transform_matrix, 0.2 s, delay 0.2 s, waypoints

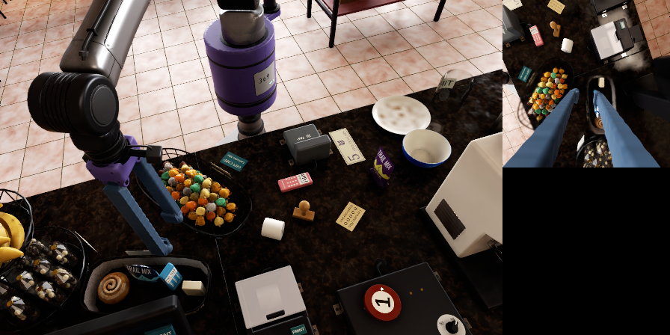R 520 -747 1136, 0 2 -100, 53 -85 -2, 52. Camera 957 -818 1847, -46 38 -80, 72 69 -9
matrix: 0.847 0.531 0.000 0.520 0.531 -0.847 0.021 -0.747 0.011 -0.018 -1.000 1.136; gripper: 0.052

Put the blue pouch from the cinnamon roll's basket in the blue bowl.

matrix: 0.833 0.553 -0.003 0.491 0.553 -0.833 0.009 -0.826 0.003 -0.009 -1.000 1.115
